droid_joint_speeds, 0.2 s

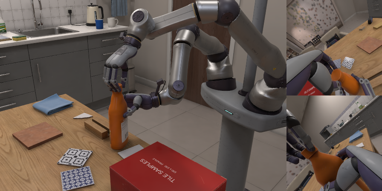R joints -37 71 81 53 -65 40, 678 96 142, 84 49 -21, 50 -86 0, 60, tips 17 6 137, 25 82 137, 6 83 138, -15 86 134. L joints -24 46 74 -58 55 77, 677 107 250, 0 0 -100, -90 -43 0, 29, tips 16 -25 136, 24 -73 138, 5 -69 138, -13 -66 134. Camera 906 998 589, -32 -87 -38, -94 35 -1

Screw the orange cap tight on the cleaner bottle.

[0.00, 0.00, 0.00, 0.00, 0.00, 0.00, 0.57, 0.000, 0.000, 0.000, 0.000, 0.000, 0.000, 0.000, 0.000, 0.000, 0.000, 0.000, 0.000, 0.17, -0.22, 0.24, 0.39, -0.84, -1.44, 0.86, 0.000, 0.000, 0.000, 0.000, 0.000, 0.000, 0.000, 0.000, 0.000, 0.000, 0.000, 0.000]
